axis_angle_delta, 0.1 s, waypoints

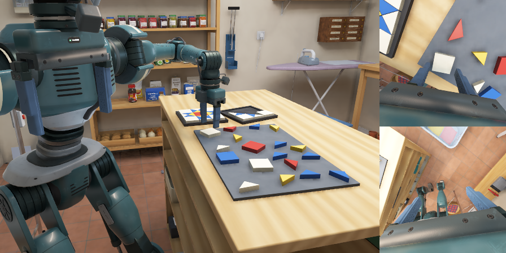R 355 -217 253, 0 0 -100, 0 -100 0, 110. L 264 373 56, 0 0 -100, 91 -42 0, 61. Base. Camera 725 -475 376, -51 79 -33, 84 54 -2

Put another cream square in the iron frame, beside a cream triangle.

left position: 0.0 0.2 -2.7; rotation: -0.23 -0.47 -0.85 0.7
base: 0.0 0.0 0.0
